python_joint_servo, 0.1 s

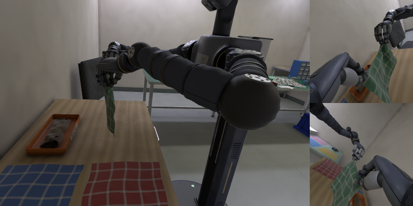R joints 55 57 -48 101 138 -58 -63, 493 -132 1089, 5 64 -76, 5 76 64, 0, tips 14 37 125, 21 50 126, 5 52 128, -13 48 122, -28 49 110. L joints 84 61 -79 124 75 -34 29, 494 83 1088, 16 -43 -89, -67 62 -42, 0, tips 14 -38 125, 21 -50 125, 4 -46 125, -13 -47 121, -28 -49 109. Torso joints 698. Base. Camera 460 771 1279, -19 -91 -36, -98 17 9
right.servo_j([0.961, 0.998, -0.835, 1.758, 2.410, -1.004, -1.107])
right.gripper.move(0.000)
right.move_thumb(0.014, 0.037, 0.125)
right.move_index(0.021, 0.050, 0.126)
right.move_middle(0.005, 0.052, 0.128)
right.move_ring(-0.013, 0.048, 0.122)
right.move_little(-0.028, 0.049, 0.110)
left.servo_j([1.459, 1.073, -1.385, 2.171, 1.317, -0.596, 0.500])
left.gripper.move(0.000)
left.move_thumb(0.014, -0.038, 0.125)
left.move_index(0.021, -0.050, 0.125)
left.move_middle(0.004, -0.046, 0.125)
left.move_ring(-0.013, -0.047, 0.121)
left.move_little(-0.028, -0.049, 0.109)
torso.move(0.698)
base.move(0.000, 0.000, 0.000)

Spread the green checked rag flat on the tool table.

right.servo_j([0.962, 1.002, -0.835, 1.760, 2.408, -1.002, -1.104])
right.move_thumb(0.017, 0.054, 0.119)
right.move_index(0.020, 0.041, 0.122)
right.move_middle(0.004, 0.044, 0.123)
right.move_ring(-0.012, 0.047, 0.122)
left.servo_j([1.459, 1.074, -1.386, 2.168, 1.327, -0.596, 0.493])
left.move_thumb(0.017, -0.056, 0.119)
left.move_index(0.020, -0.039, 0.122)
left.move_middle(0.004, -0.043, 0.124)
left.move_ring(-0.013, -0.047, 0.122)
left.move_little(-0.027, -0.050, 0.109)
